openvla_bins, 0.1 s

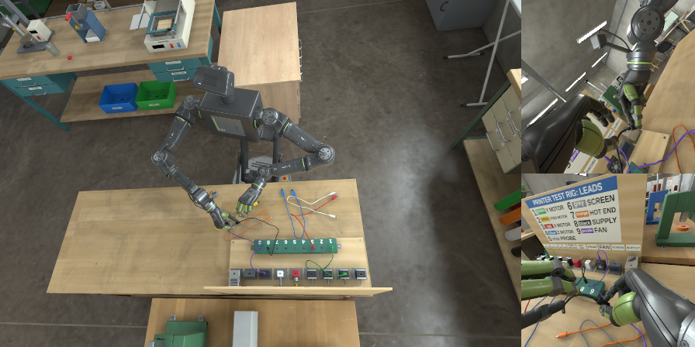R -125 248 1404, 81 25 54, 1 90 -43, 0, tips 15 37 124, 16 57 125, 7 45 63, -10 43 56, -22 41 51. L -80 194 1363, -11 91 40, 65 -24 73, 24, tips 15 -27 124, 24 -66 125, 6 -66 125, -10 -40 66, -22 -39 59. Base. Camera 1492, -15 -43 -89

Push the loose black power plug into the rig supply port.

128 128 128 128 128 128 1 128 128 128 128 128 128 128 128 128 128 128 128 128 128 128 125 134 132 124 129 128 63 128 128 128 128 128 128 128 128 128 128 128 128 128 128 128 128 128 128
